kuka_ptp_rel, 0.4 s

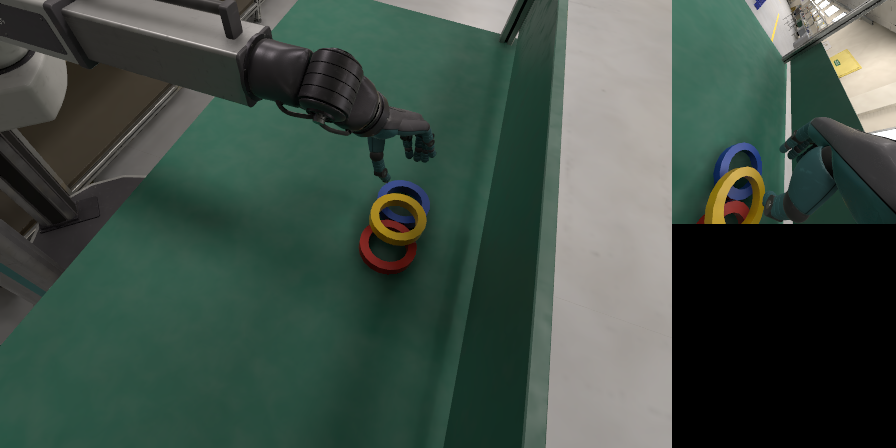R joints 49 95 267 33 -64 -82, 676 -573 138, 18 -33 -93, 94 35 6, 56, tips 15 12 122, 21 83 123, 4 83 123, -13 83 120, -28 85 106. Torso joints 608. Camera 365 -909 622, 27 46 -84, 91 -41 7

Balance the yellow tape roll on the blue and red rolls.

PTP_REL {A1 0.18, A2 1.54, A3 -17.1, A4 -0.31, A5 -1.39, A6 0.77}
GRIP(56.2)
